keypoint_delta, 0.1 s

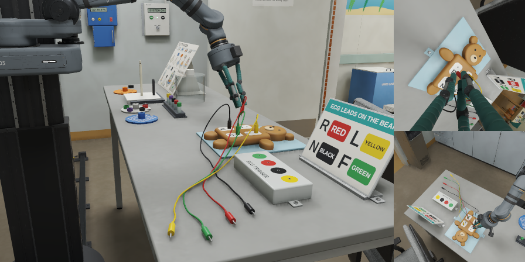R 147 264 1167, 33 89 -31, 93 -25 26, 15. Base. Camera 1232, 0 30 95, 100 0 0

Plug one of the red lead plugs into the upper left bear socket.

R505527498530482486501488480
